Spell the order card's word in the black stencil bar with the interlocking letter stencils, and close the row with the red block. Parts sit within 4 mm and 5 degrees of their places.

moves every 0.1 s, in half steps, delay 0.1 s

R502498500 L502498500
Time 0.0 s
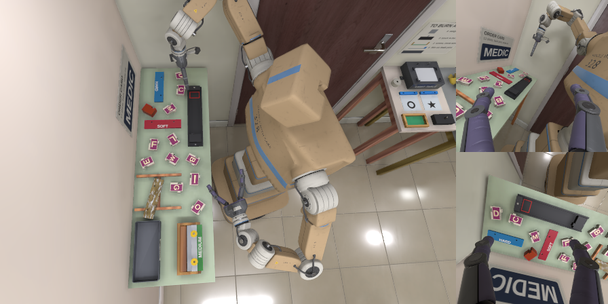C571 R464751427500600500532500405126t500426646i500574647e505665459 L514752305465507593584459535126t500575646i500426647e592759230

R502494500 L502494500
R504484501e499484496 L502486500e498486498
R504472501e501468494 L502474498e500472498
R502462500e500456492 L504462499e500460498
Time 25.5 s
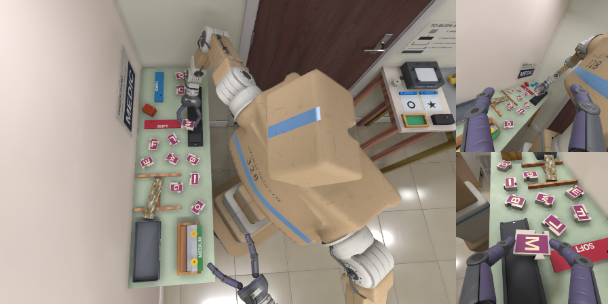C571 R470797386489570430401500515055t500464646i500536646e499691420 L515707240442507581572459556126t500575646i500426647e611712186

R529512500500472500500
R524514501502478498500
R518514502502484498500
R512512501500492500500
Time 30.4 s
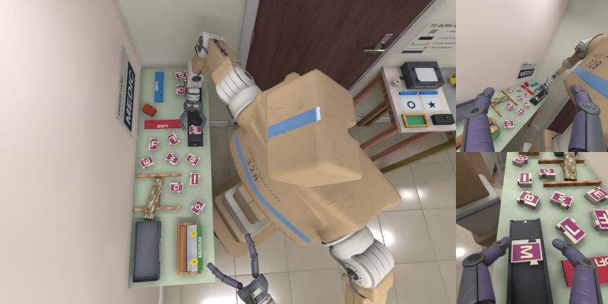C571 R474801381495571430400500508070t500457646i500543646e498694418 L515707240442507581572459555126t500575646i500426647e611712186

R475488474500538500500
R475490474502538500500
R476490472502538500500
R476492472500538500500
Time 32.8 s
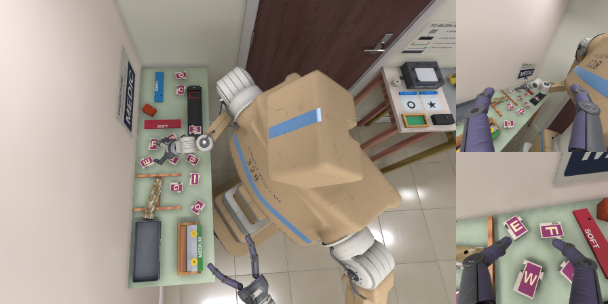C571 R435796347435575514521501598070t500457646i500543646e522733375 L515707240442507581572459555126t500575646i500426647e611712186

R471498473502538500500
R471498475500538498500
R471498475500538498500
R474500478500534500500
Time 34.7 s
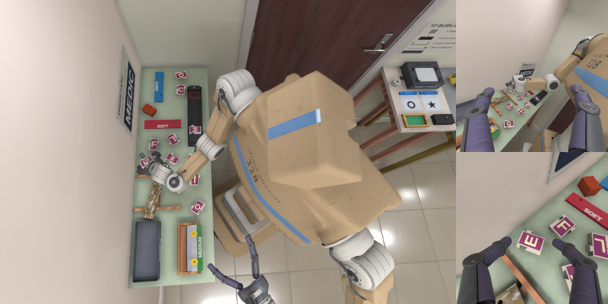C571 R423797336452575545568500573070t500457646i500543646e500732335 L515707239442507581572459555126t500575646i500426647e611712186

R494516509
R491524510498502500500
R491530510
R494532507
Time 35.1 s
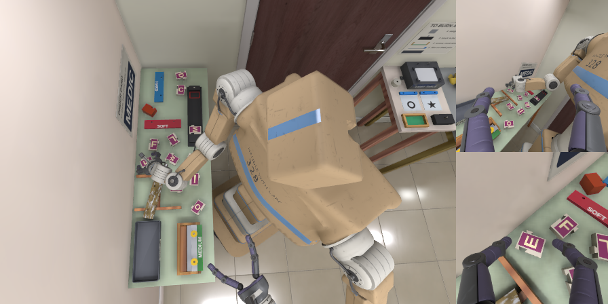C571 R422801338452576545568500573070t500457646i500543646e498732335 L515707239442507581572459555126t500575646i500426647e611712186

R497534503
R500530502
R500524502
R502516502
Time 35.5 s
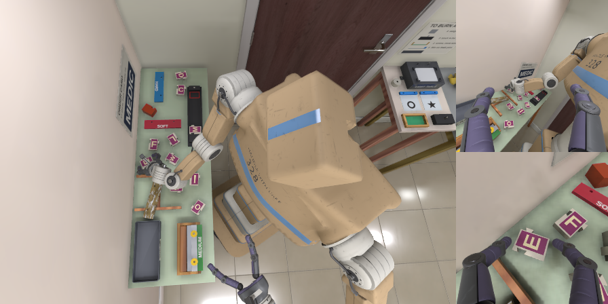C571 R421808338452576545569500573070t500457646i500543646e495730333 L515707239442507581572459555126t500575646i500426647e611712186

R502508502
R502502502
hold
hold
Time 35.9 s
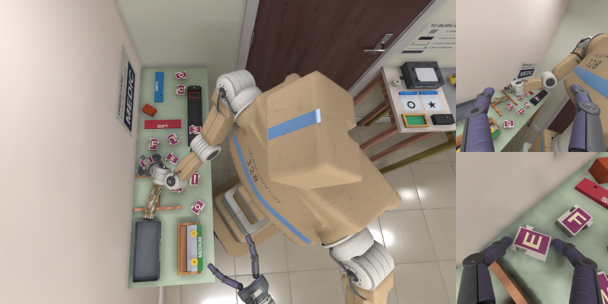C571 R421811338452576545569500573070t500457646i500543646e494730332 L515707239442507581572459555126t500575646i500426647e611712186

Rt500505500i500495500
hold
Rt500505500i500495500
Rt500505500i500495500
Rt500503500i500495500
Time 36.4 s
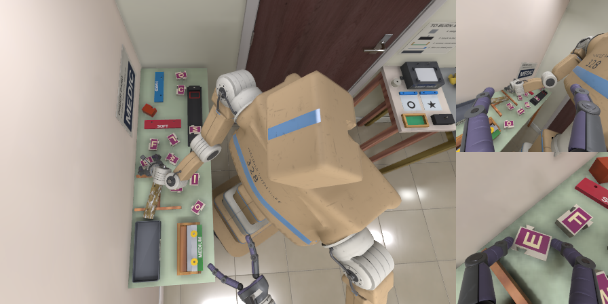C571 R421811338452576545568500573062t500461646i500539646e494730332 L515707239442507581572459555126t500575646i500426647e611712186

Rt500508498i500487498
Rt500513497i500479496
hold
Rt500514498i500478496
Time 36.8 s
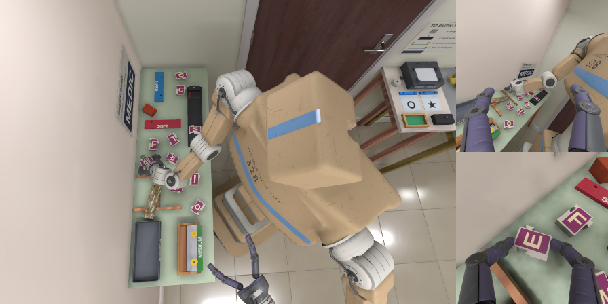C571 R421811338452576545568500573058t500463646i500538646e494730332 L515707239442507581572459555126t500575646i500426647e611712186

hold
hold
R502482502e504506511
R503466505
R514458518500504500500
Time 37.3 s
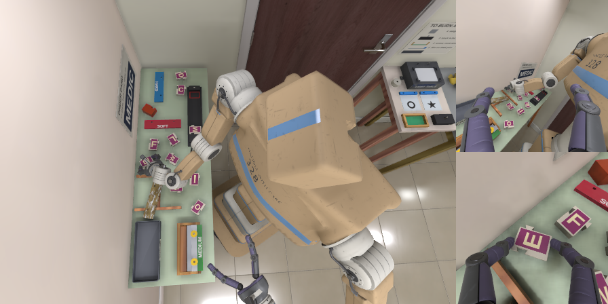C571 R421809338452576545568500573058t500463646i500537646e495730333 L515707239442507581572459555126t500575646i500426647e611712186

R528454531500506500500
R546460550500512500500
R559470563500516500500
R566480569502516500500e551512526
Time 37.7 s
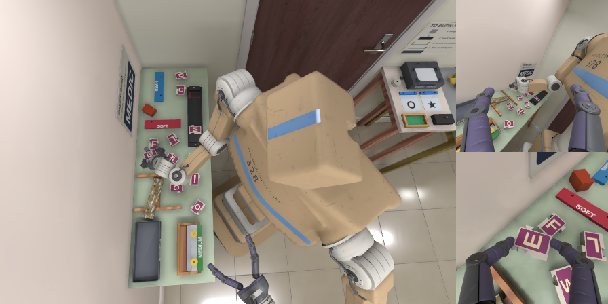C571 R428800346455576547573501569058t500463646i500537646e502734340 L515707239442507581572459555126t500575646i500426647e611712186

R568486571502518500500e561508510
R569490573502518500500e566504499
R570492571502518500500e567500493
R569494573502518498500e562496498
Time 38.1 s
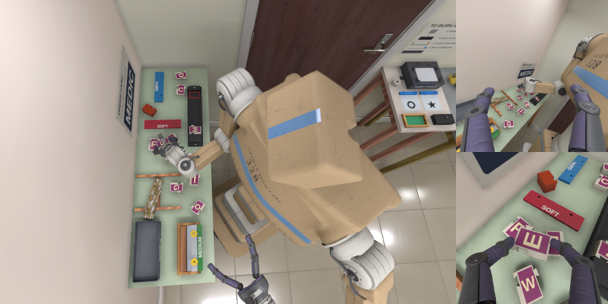C571 R443798361461576552581501559058t500463646i500537646e516736345 L515707240442507581572459555126t500575646i500426647e611712186

R569496575502518498500
R567500573502518500500
R570502571502518500500
R570504571502518500500
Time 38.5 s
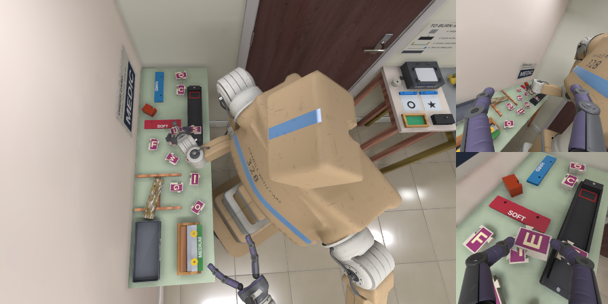C571 R458797376469576557588500548058t500463646i500537646e529735348 L515707240442507581572459555126t500575646i500426647e611712186

R568506571502516500500
R557508562500514500500e537490535
R550508552500514500500e528492531
R536510539500510500500
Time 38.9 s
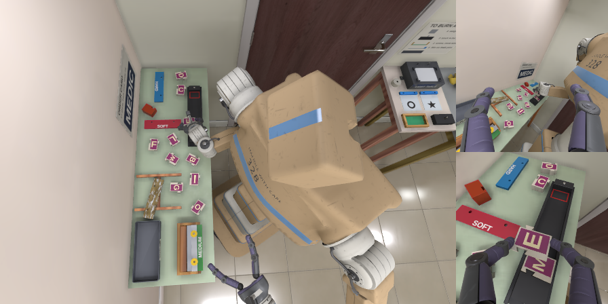C571 R471799390475575561593500538058t500463646i500537646e539733355 L515707240442507581572459555126t500575646i500426647e611712186

R527510527500506500500
R517508516
R508506510500502500500
R503504505
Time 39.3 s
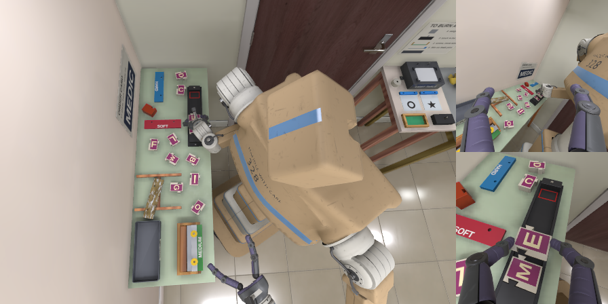C571 R476801395478575562594500534058t500463646i500537646e542732358 L515707240442507581572459555126t500575646i500426647e611712186

hold
hold
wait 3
R500500498
R501502494
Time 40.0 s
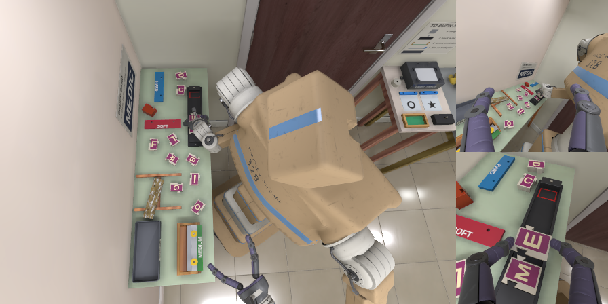C571 R476802395478575562594500533058t500463646i500537646e542732358 L515707239442507581572459555126t500575646i500426647e611712186

R502502492
R502504492500502500500
R501506494
R500508498
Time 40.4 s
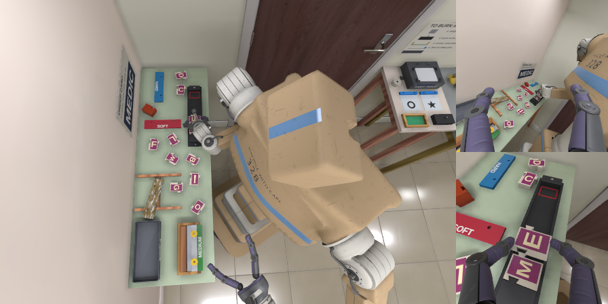C571 R476803394478575562594500533058t500463646i500537646e542732356 L515707239442507581572459555126t500575646i500426647e611712186

R500510500
R502510502
R502508502
R500510500
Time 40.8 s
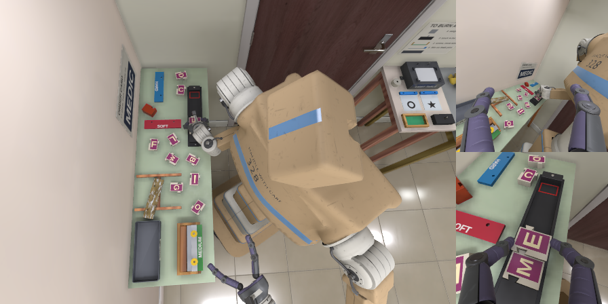C571 R476805393479575563595500532058t500463646i500537646e541732356 L515707240442507581572459555126t500575646i500426647e611712186

R500510500
R502510502
R502510502
hold
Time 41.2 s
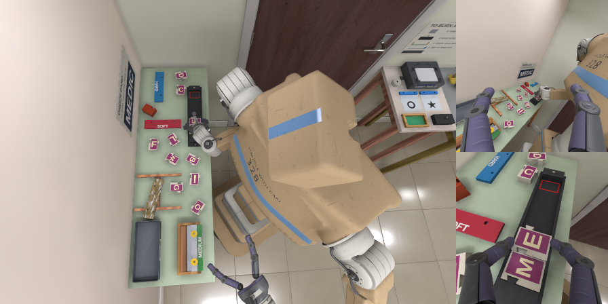C571 R477807393479575563595500532058t500463646i500537646e540733356 L515707239442507581572459555126t500575646i500426647e611712186

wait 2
Rt500508499i500488498
Rt500501500i500499500
Rt500498500i500502500
Rt500496500i500504500
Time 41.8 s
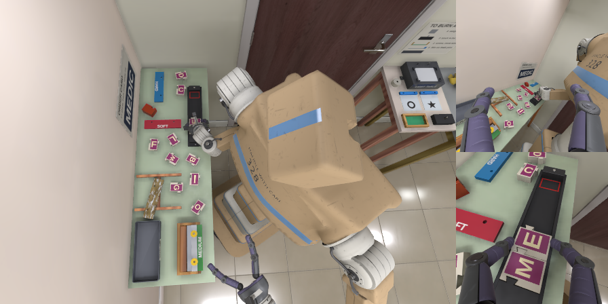C571 R476808393479575562595500532059t500462646i500538646e540733356 L515707240442507581572459555126t500575646i500426647e611712186

Rt500496500
Ri500503500
Rt500498500i500501500
hold
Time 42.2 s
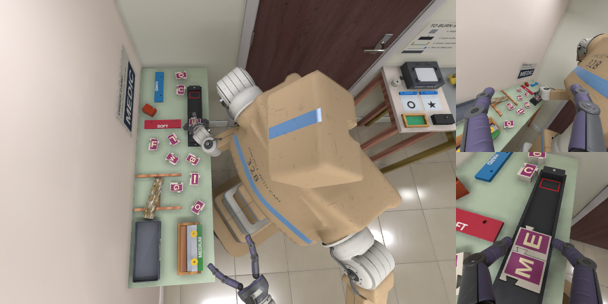C571 R476808393479575562595500532068t500457646i500542646e540733356 L515707240442507581572459555126t500575646i500426647e611712186

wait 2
R502494502
R502480502
R496468509
R484464527502500500500
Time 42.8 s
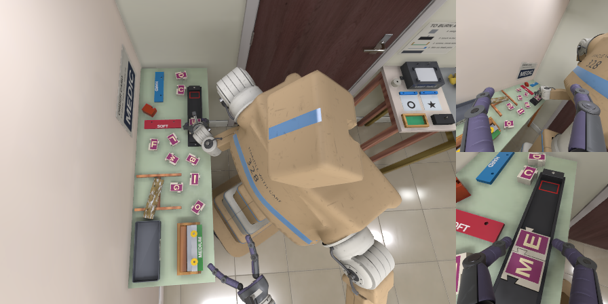C571 R476805393479575562595500533068t500457646i500542646e541733356 L515707240442507581572459555126t500575646i500426647e611712186

R468468548506502501500
R457476564508504502500e464510533
R450482577509504504500e456510541
R449488581509504504500e454506539
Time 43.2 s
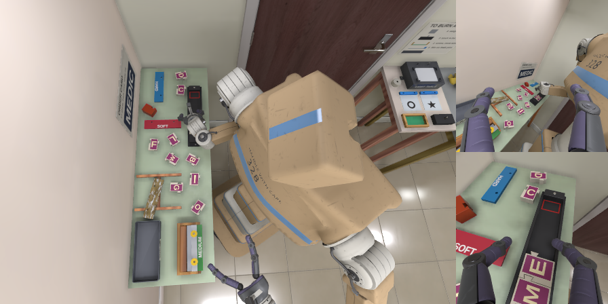C571 R469799404479572566595500531068t500457646i500542646e537734360 L515707239442507581572459555126t500575646i500426647e611712186

R450490577507504504500
R456494568508504502500
R466496552506502501500
R475496539503500503500
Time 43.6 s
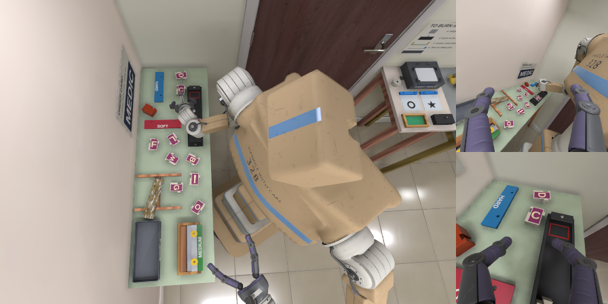C571 R458798419480567571596499528068t500457646i500542646e527735367 L515707240442507581572459556126t500575646i500426647e611712186

R485496527503500503500
R492496517
R496498509
R499498504
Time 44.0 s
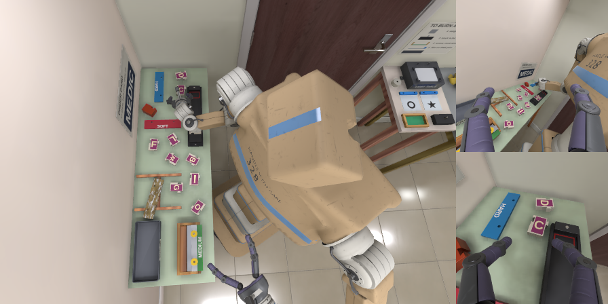C571 R455798424479566572596500528068t500457646i500542646e523735369 L515707240442507581572459555126t500575646i500426647e611712186

hold
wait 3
R502498500
R502498498
hold
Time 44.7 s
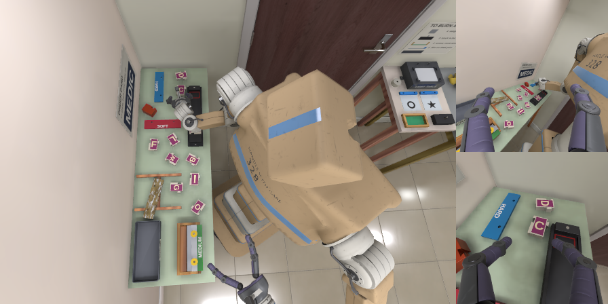C571 R455798424479566572596500528068t500457646i500542646e523735369 L515707240442507581572459555126t500575646i500426647e611712186

R502498500
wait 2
B499498500
B495491500
B488481499
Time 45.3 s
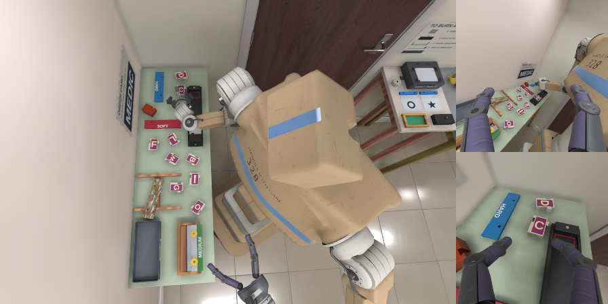C571 R455797424479566572596500528068t500457646i500542646e523735370 L515707240442507581572459555126t500575646i500426647e611712186

L502496511 B482472499
B478465499
B475461499
B475460499
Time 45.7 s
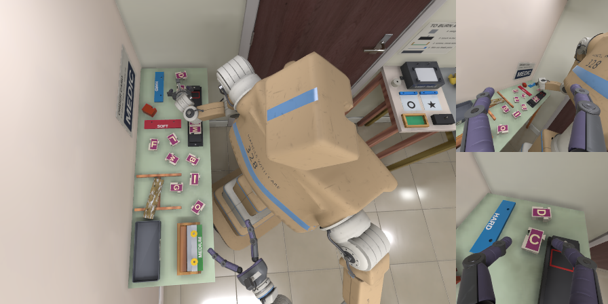C571 R455797438479566572596500528068t500457646i500542646e522735383 L515707253442507581572459555126t500575646i500426647e611712199

B476461499
B479466499
B483473499
B489483499
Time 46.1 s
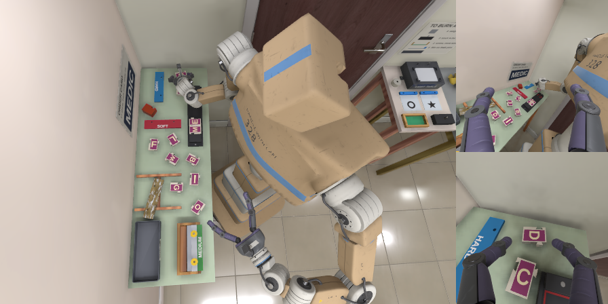C571 R455798458479566572596500527068t500457646i500542646e522735402 L514707273442507581572459555126t500575646i500426647e610712218

hold
hold
hold
hold
